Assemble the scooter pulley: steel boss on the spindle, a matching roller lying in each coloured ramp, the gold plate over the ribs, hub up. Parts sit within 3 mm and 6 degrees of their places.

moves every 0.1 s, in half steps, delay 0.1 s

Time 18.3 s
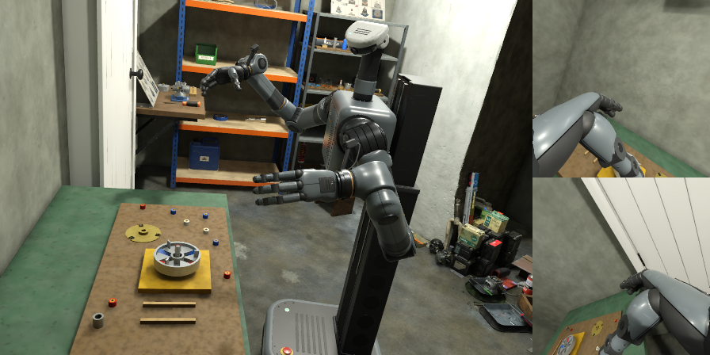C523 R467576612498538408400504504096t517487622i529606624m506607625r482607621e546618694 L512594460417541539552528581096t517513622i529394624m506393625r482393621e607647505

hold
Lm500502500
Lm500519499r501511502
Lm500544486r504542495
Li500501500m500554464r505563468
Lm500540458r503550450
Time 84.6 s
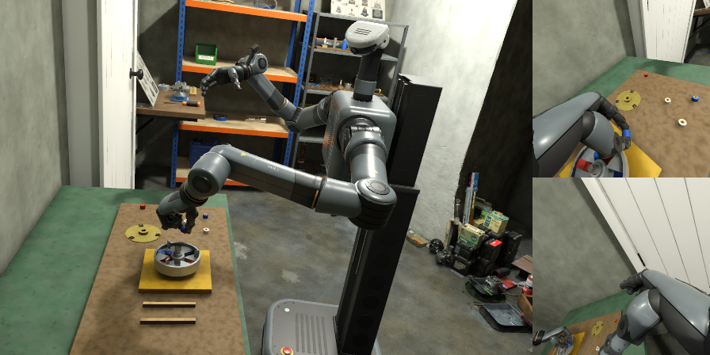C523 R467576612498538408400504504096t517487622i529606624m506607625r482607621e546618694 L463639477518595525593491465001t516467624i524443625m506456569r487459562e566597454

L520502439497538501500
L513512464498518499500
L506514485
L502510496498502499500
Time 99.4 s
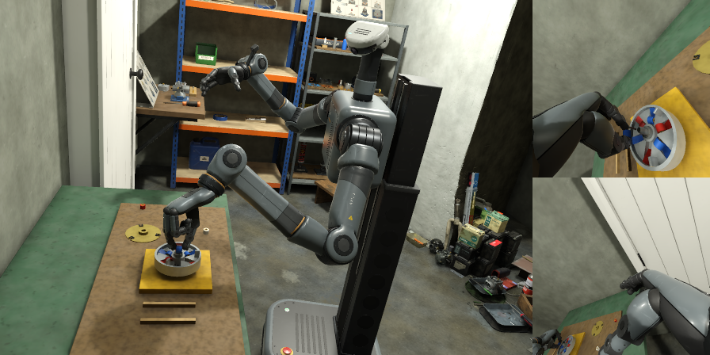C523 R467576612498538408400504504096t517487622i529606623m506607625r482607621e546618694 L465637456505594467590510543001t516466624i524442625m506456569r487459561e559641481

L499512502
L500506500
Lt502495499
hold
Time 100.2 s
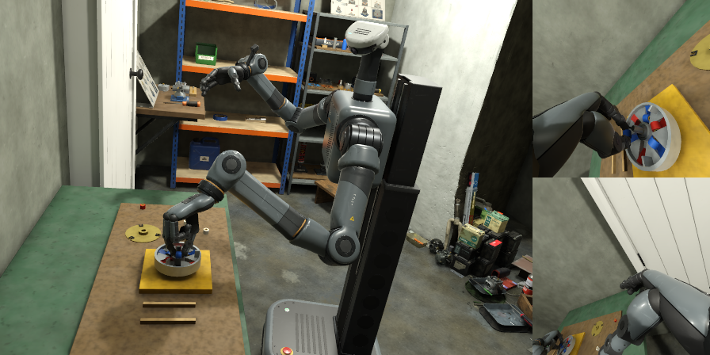C523 R467576612498538408400504504096t517487622i529606624m506607625r482607621e546618694 L464640456505594466589511544001t517466624i524442625m506456569r487459561e561642481

L499512502499490506500
L499516502498492504500
L500514500499494502500
L501510498
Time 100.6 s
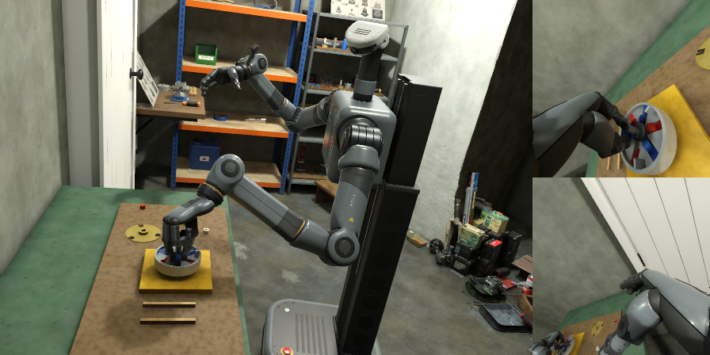C523 R467576612498538408400504504096t517487622i529606624m506607625r482607621e546618694 L464643456505594466586514550001t517466624i524442625m506456569r487459561e562643483

L500508500
hold
L500502500
hold
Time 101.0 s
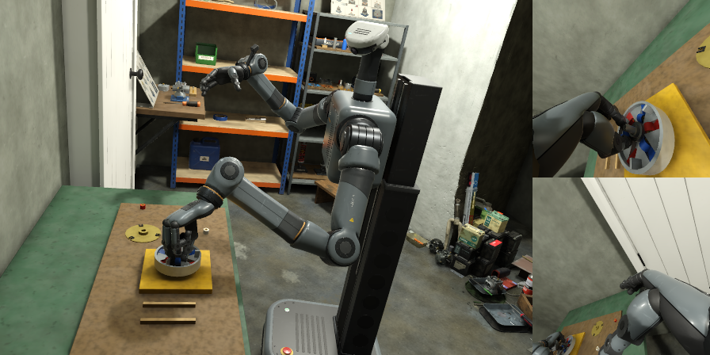C523 R467576612498538408400504504096t517487622i529606624m506607625r482607621e546618694 L464644456505594466585514550001t517466624i524442625m506456569r487459561e562644484

hold
hold
hold
hold
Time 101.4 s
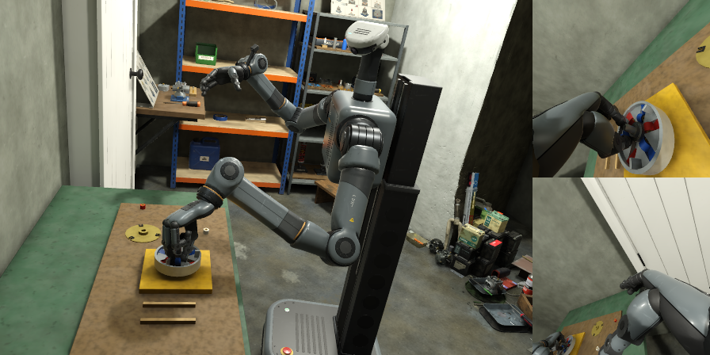C523 R467576612498538408400504504096t517487622i529606624m506607625r482607621e546618694 L464644456505594466585514550001t517466624i524442625m506456569r487459561e562644484

hold
Lt501497499i500503499
Lt500499500i500501500
Lt500501500i500499500
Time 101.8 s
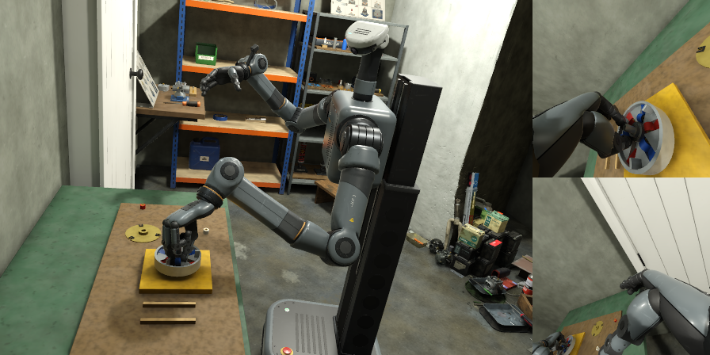C523 R467576612498538408400504504096t517487622i529606624m506607625r482607621e546618694 L464644456505594466585514550001t517466624i525441625m506456569r487459561e562644484

Lt500502500i500499500
Lt500503500i500498500
Lt500503500i500497500
Lt500504500i500497500
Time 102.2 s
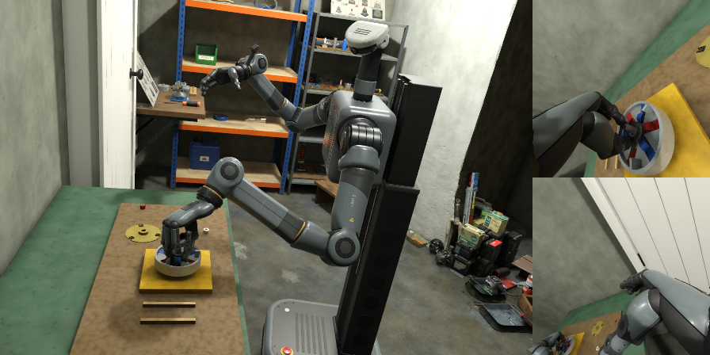C523 R467576612498538408400504504096t517487622i529606624m506607625r482607621e546618694 L464644456505594466585514550004t516468623i525439625m506456569r487459561e562644484

Lt500504500
Lt501504500
Lt501501500m500500501r500500501
L500496500m500500503r500501503
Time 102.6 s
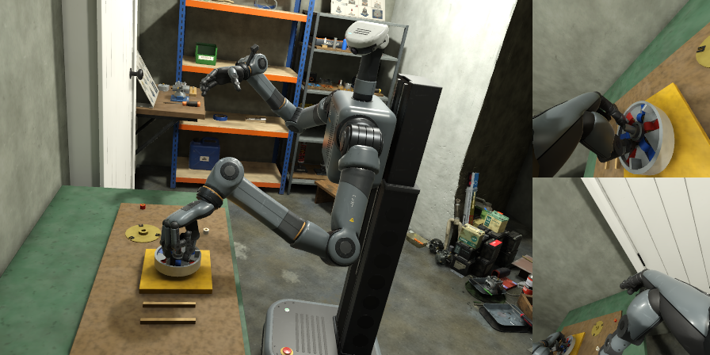C523 R467576612498538408400504504096t517487622i529606623m506607625r482607621e546618694 L464644456505594466585514550009t517472623i525437625m506456569r487459561e562644484

L502486501t500499500m500500504r500501504
L498470504500502500500t500504500i501495500m500500504
L493454512500506500500r500500502
L483452534498512499500
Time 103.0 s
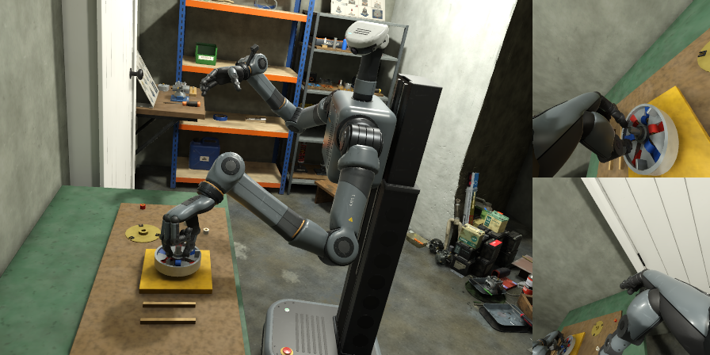C523 R467576612498538408400504504096t517487622i529606624m506607625r482607621e546618694 L464640457504594466586514549012t517474623i525434625m506456574r487460565e561643483

L469466565494524498500m500500501r500500501e470486494
L457484588493534497500
L454498596494534498500
L453508597496534500500
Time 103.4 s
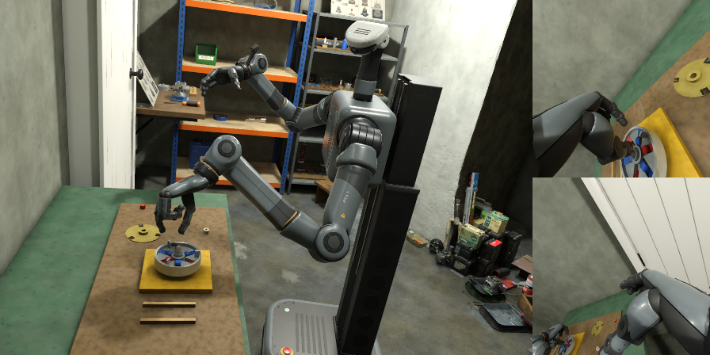C523 R467576612498538408400504504096t517487622i529606623m506607625r482607621e546618694 L456634472499592462594514531015t517476623i525432625m506456575r487460566e555641482

L454514596496532500500
L455518594496530500500
L455520594496530500500
L454522596496530500500
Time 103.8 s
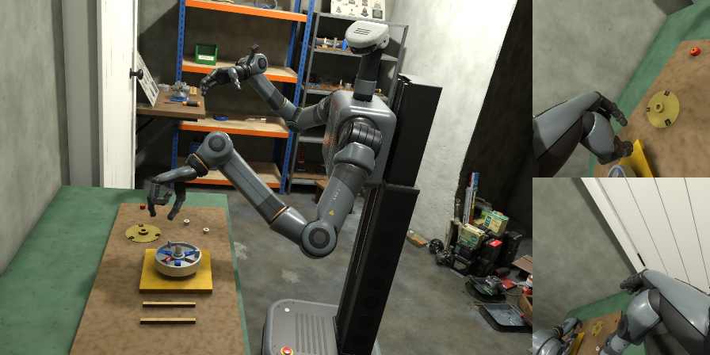C523 R467576612498538408400504504096t517487622i529606624m506607625r482607621e546618694 L446637493490591459599515508015t517476623i525432625m506456575r487460566e548641485

L455524594495530502500
L456526592495530502500
L457528593496530500500
L457528593497530503500
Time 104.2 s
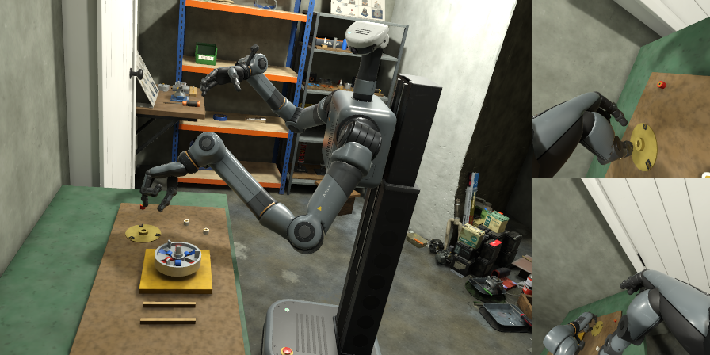C523 R467576612498538408400504504096t517487622i529606624m506607625r482607621e546618694 L435642513480589458598515485015t517476623i525432625m506456575r487460566e541641490

L456530590497532503500
L460530581497530503500
L469526565497522503500
L480522546499514502500
